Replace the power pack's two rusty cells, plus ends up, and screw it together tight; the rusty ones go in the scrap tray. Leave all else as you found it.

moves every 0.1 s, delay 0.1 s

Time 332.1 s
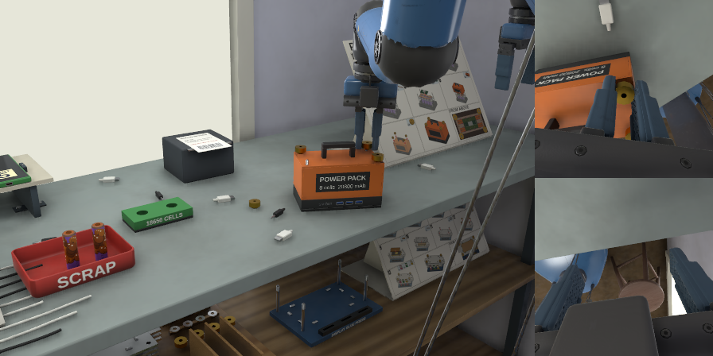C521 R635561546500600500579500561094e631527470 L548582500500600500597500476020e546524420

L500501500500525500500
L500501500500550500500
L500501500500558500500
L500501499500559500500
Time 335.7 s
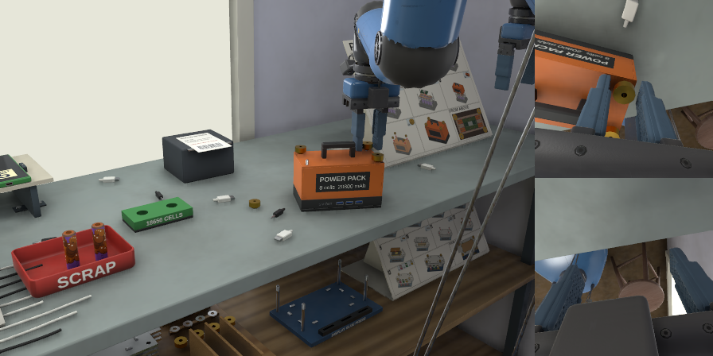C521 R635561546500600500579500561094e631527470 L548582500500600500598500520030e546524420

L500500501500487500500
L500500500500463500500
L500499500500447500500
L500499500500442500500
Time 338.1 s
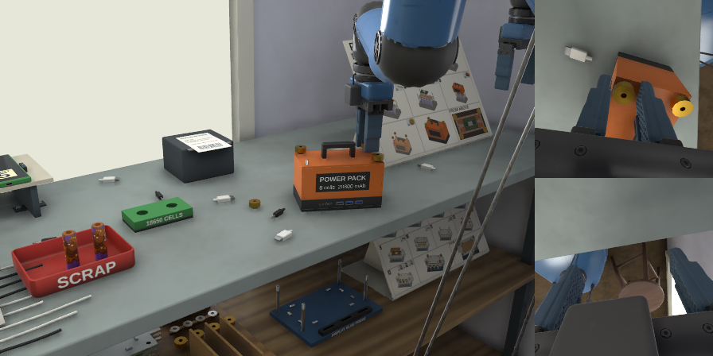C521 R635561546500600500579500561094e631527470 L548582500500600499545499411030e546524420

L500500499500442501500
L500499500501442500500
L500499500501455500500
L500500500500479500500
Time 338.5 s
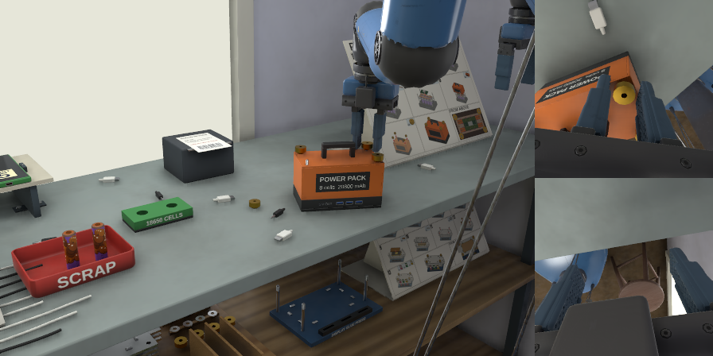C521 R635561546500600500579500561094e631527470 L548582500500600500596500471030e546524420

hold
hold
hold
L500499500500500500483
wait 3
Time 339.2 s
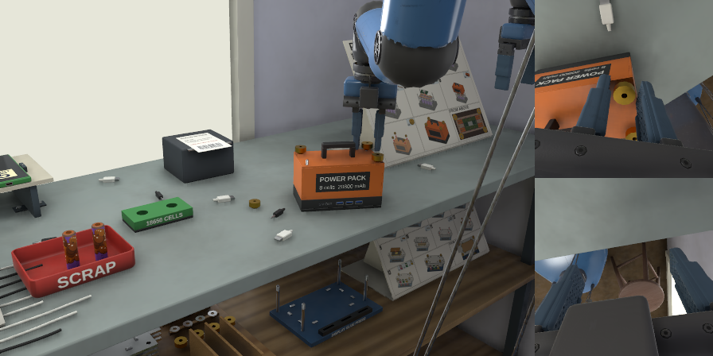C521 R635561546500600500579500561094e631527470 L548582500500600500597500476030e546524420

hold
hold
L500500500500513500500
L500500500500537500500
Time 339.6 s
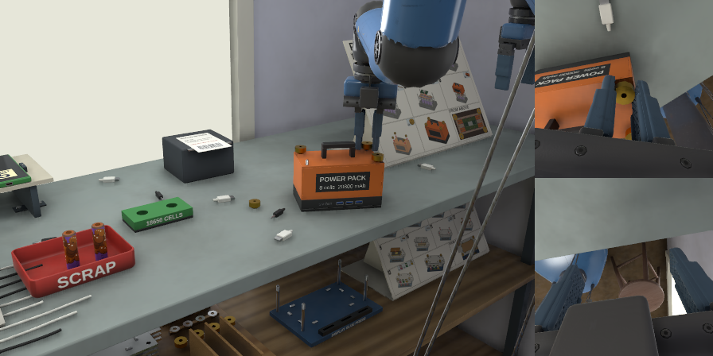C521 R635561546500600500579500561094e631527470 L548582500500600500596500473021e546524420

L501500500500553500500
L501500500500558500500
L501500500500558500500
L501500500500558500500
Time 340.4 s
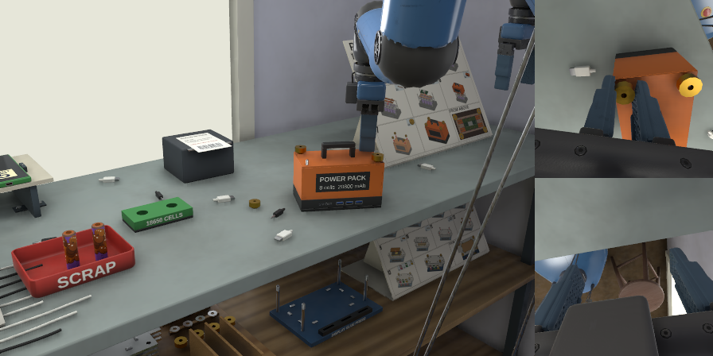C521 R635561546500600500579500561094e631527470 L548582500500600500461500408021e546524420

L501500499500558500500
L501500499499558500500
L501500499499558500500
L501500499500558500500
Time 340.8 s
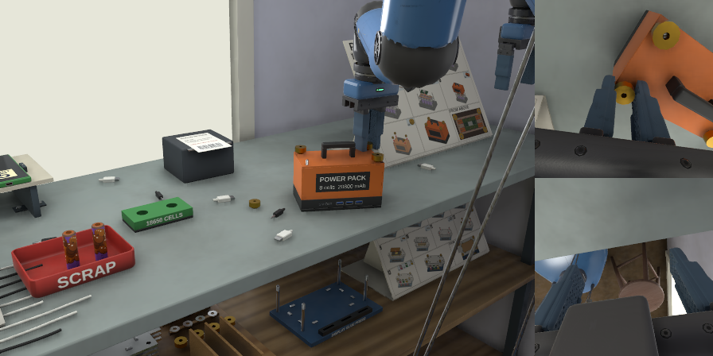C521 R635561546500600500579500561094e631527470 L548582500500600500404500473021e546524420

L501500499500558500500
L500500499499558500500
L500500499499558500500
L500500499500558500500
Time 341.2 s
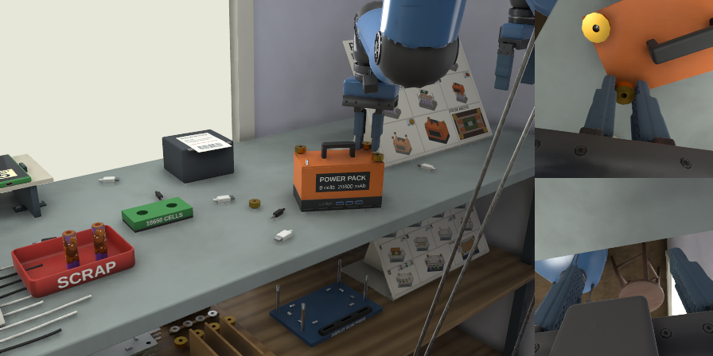C521 R635561546500600500579500561094e631527470 L548582500500600500418500558021e546524420

L500500499500559500500
L500500499499559500500
L500500500499558500500
L500500500499558500500
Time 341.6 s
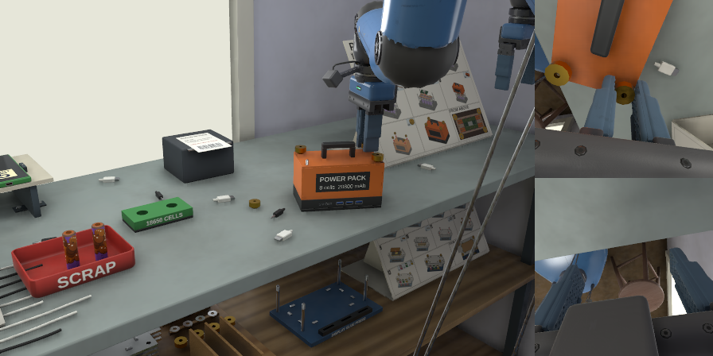C521 R635561546500600500579500561094e631527470 L548582500500600500495500600021e546524420

L500500500500558500500
L500500500500558499500
L500500500499558499500
L500500500500558500500
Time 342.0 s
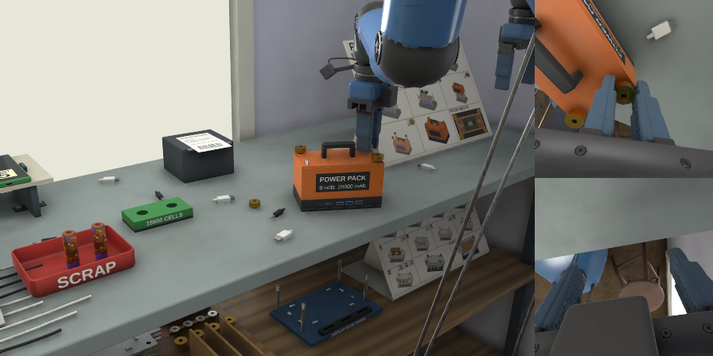C521 R635561546500600500579500561094e631527470 L548582500500600500574500567021e546524420

L500500500500545500500
L500500500500521500500
hold
hold
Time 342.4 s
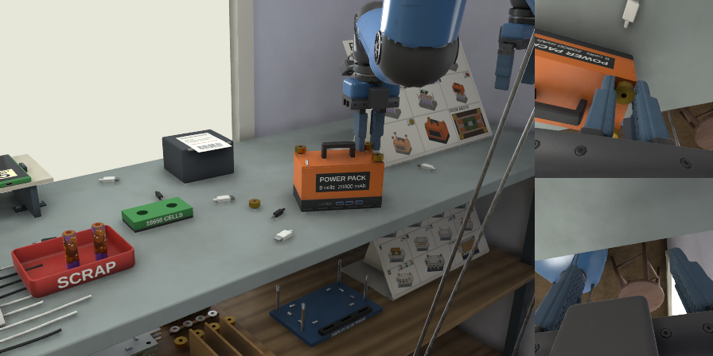C521 R635561546500600500579500561094e631527470 L548582500500600500598500521021e546524420

L500500500500500500510
L500500500500500500509
hold
hold
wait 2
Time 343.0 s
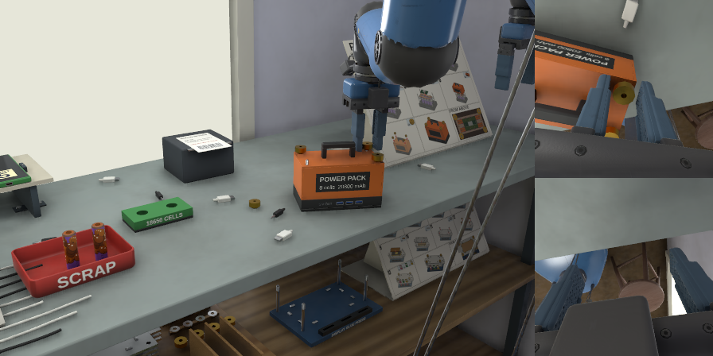C521 R635561546500600500579500561094e631527470 L548582500500600500598500521030e546524420

L500499500500496500500
L500499500500475500500
L500500500500453500500
L500500500500444500500
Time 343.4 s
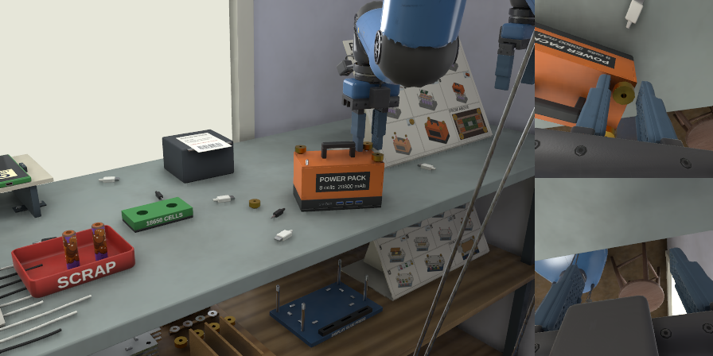C521 R635561546500600500579500561094e631527470 L548582500500600500589500546030e546524420

L500500500500442501500
L500499500500442501500
L501499499501442500500
L500500499501442500500
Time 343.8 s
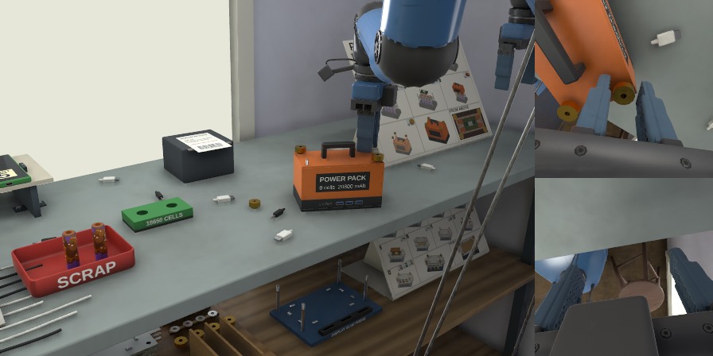C521 R635561546500600500579500561094e631527470 L548582500500600500520500598030e546524420

L500500500500442500500
L500500500500442500500
L500500500500442500500
L500500500500442500500
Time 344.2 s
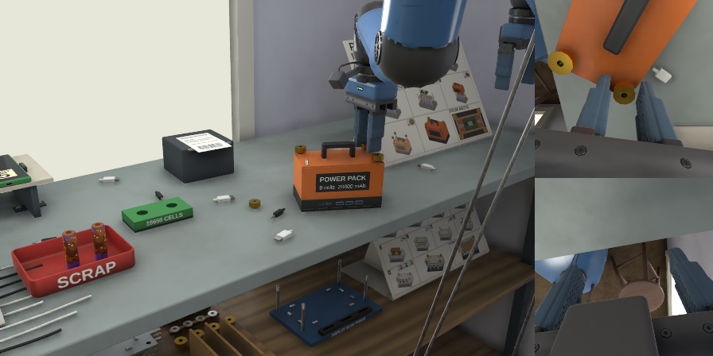C521 R635561546500600500579500561094e631527470 L548582500500600500436500577030e546524420

L500500500500442500500
L500500500500442500500
L500499500500442500500
L500499500500442500500
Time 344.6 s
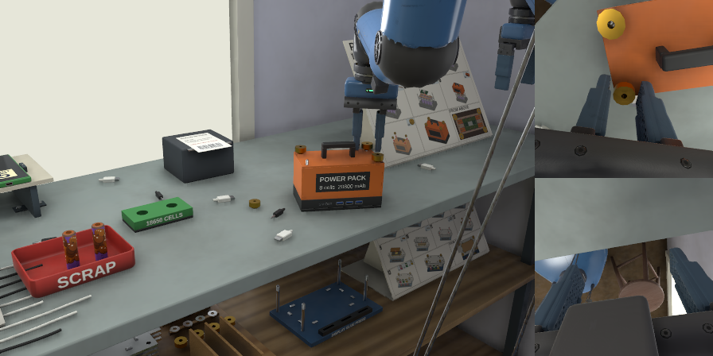C521 R635561546500600500579500561094e631527470 L548582500500600500400500498030e546524420

L500500500500442500500
L500500500500441500500
L500499500500442500500
L500499499500442500500
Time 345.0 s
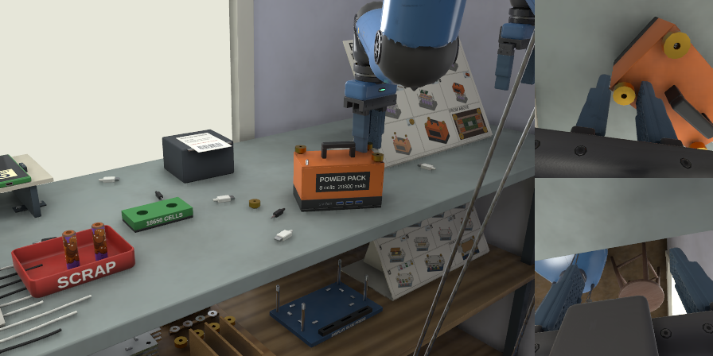C521 R635561546500600500579500561094e631527470 L548582500500600500439500421030e546524420

L500500499500442501500
L500500500500442501500
L500500500501442500500
L500500500501442500500
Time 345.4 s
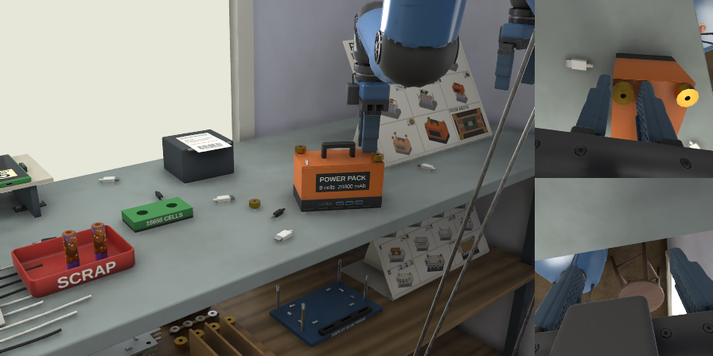C521 R635561546500600500579500561094e631527470 L548582500500600500524500403030e546524420

L500500500500442500500
L500500500500442500500
L500500500500446500500
L500499500500467500500
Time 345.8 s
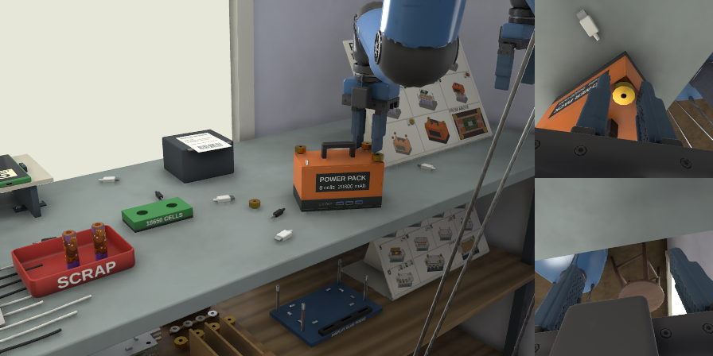C521 R635561546500600500579500561094e631527470 L548583500500600500590500457030e546524420

L500499500500489500500
hold
hold
L500500500500500500482
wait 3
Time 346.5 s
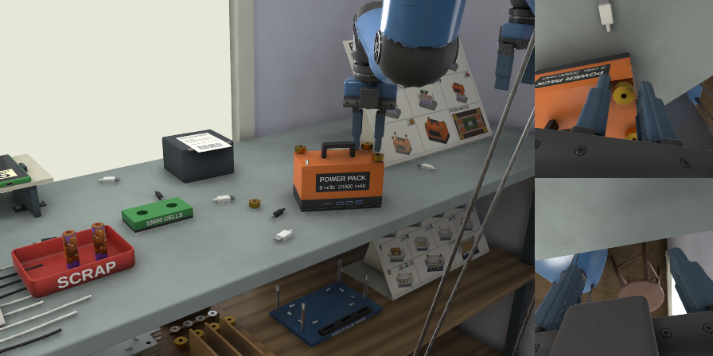C521 R635561546500600500579500561094e631527470 L548582500500600500597500476030e546524420

hold
hold
hold
hold
L500500499500513500500
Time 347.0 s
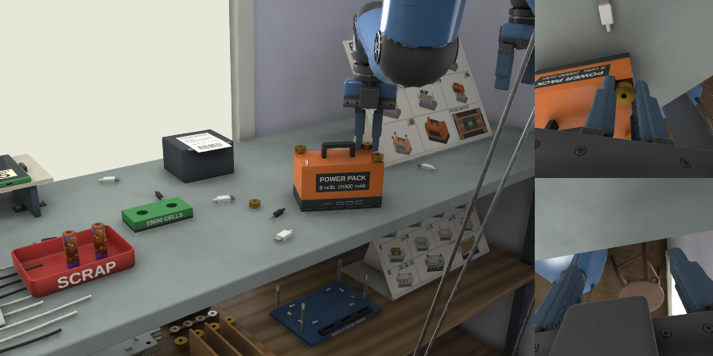C521 R635561546500600500579500561094e631527470 L548582500500600500597500476020e546524420

L500500499500537500500
L500500499500553500500
L500500499500558500500
L500500500500558500500
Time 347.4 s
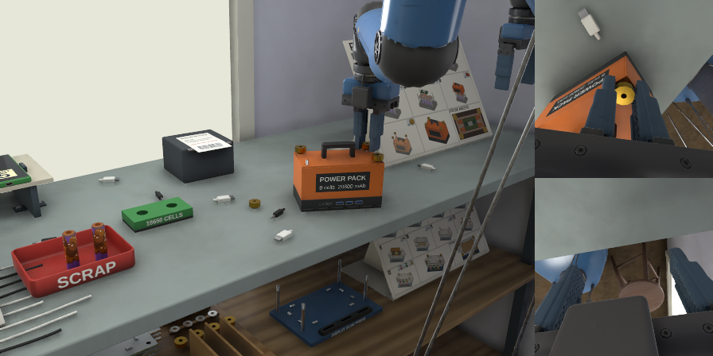C521 R635561547500600500579500561094e631527470 L548582500500600500566500425020e546524420

L500500500500558500500
L500500500500558500500
L500500500500559500500
L500500500500559500500
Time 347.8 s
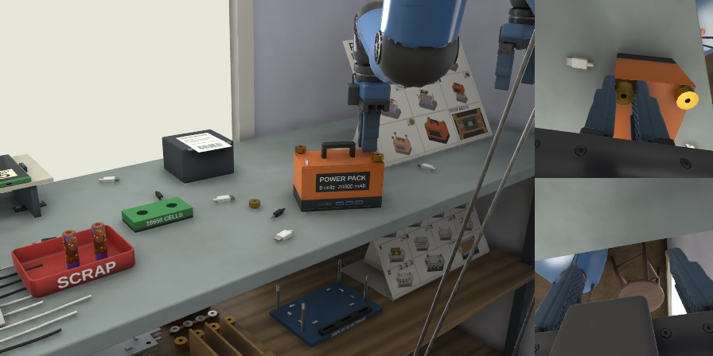C521 R635561546500600500579500561094e631527470 L548582500500600500483500401020e546524420

L500500500500558500500
L500500500499558500500
L500500500499558500500
L500500500500558500500
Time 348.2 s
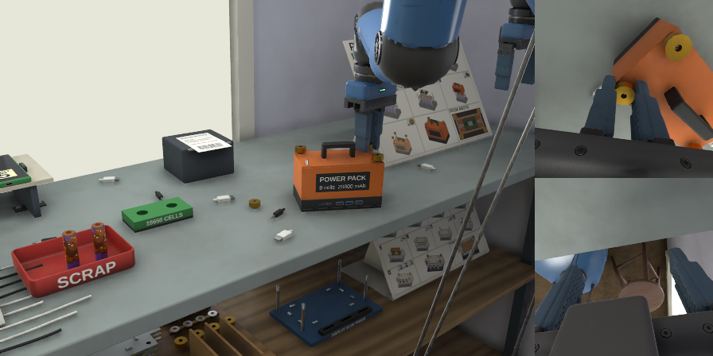C521 R635561546500600500579500561094e631527470 L548582500500600500412500452020e546524420

L500500500500558500500
L500500500500558500500
L500500500499558500500
L501500500499558500500
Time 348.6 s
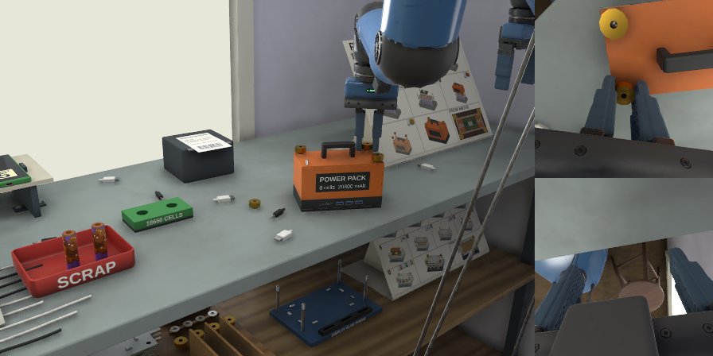C521 R635561546500600500579500561094e631527470 L548583500499600500408499538020e546524420

L501500500500558499500
L501500500500558499500
L500500499500558500500
L500500499500559500500
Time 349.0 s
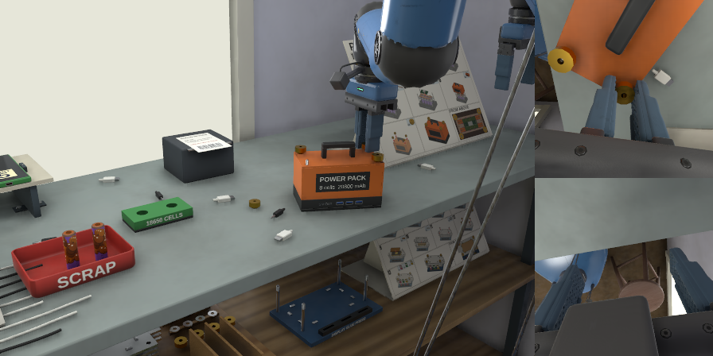C521 R635561546500600500579500561094e631527470 L548583500500600500472500596020e546524420

L500500500500559500500
L500500500499558500500
L500500500499558500500
L500500500500558500500
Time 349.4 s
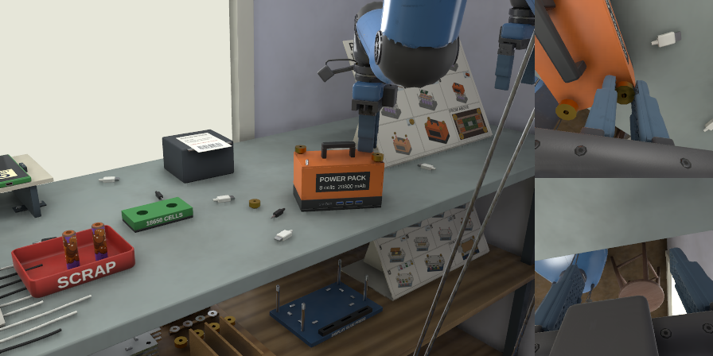C521 R635561546500600500579500561094e631527470 L548583500500600500558500582020e546524420

L500500500500558500500
L500500500500545500500
L500500500500521500500
hold
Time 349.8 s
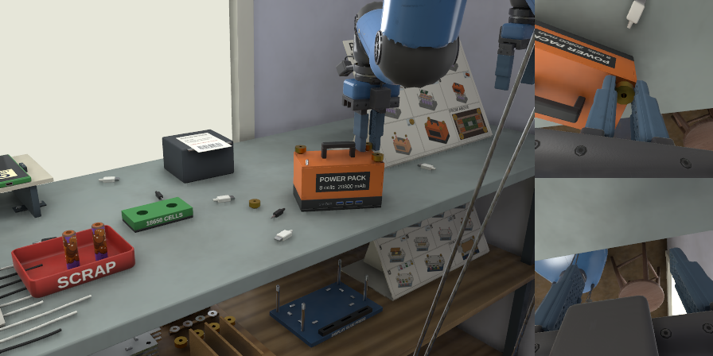C521 R635561546500600500579500561094e631527470 L548583500500600500598500522020e546524420

hold
L500500500500500500510
hold
hold
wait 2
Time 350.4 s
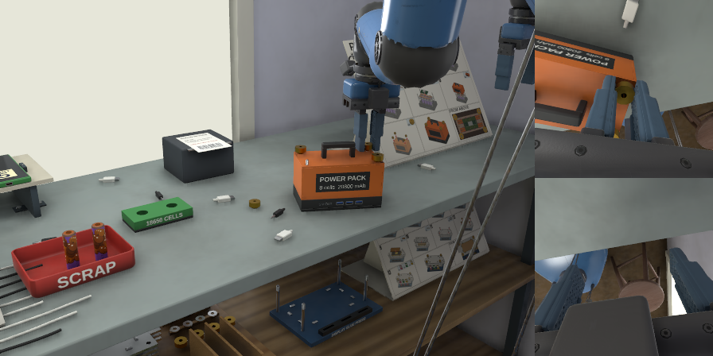C521 R635561546500600500579500561094e631527470 L548583500499600500598500521029e546524420

hold
L500499500500496500500
L500499500500475500500
L500500500500453500500
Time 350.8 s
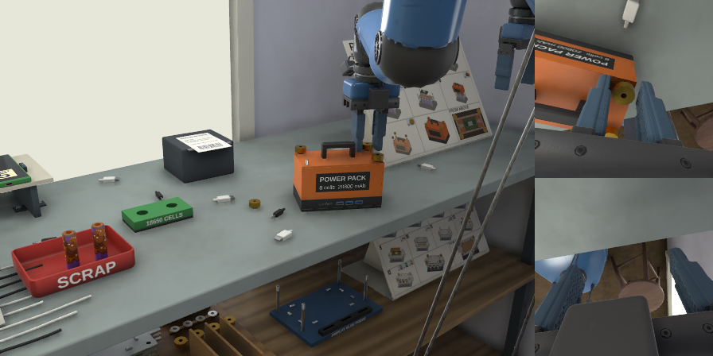C521 R635561546500600500579500561094e631527470 L548583500500600500596501529030e546524420

L500500500500444500500
L500499500500442500500
L500499500500442500500
L500500500500442500500
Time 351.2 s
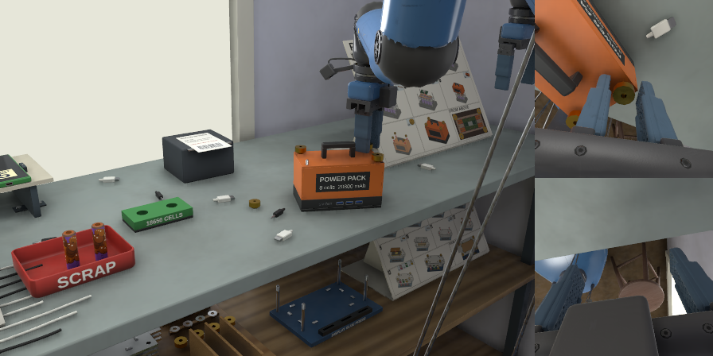C521 R635561546500600500579500561094e631527470 L548582500500600500541500591030e546524420

L500500500500442501500
L500500499500442501500
L501500499501442500500
L501500500501442500500
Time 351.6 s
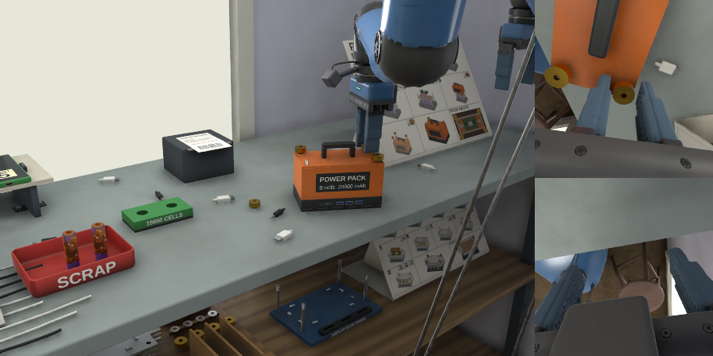C521 R635561546500600500579500561094e631527470 L548583500500600500455500589030e546524420

L500500500500442500500
L500500500500442500500
L500499500500442500500
L500499500500442500500
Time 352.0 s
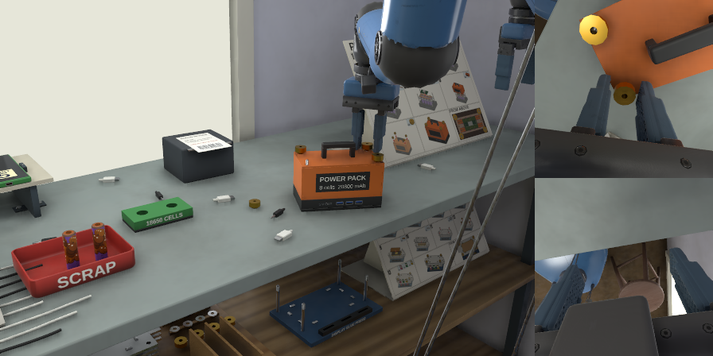C521 R635561546500600500579500561094e631527470 L548583500500600500402500521030e546524420

L500500500500442500500
L500500500500441500500
L500500500500442500500
L500500500500442500500
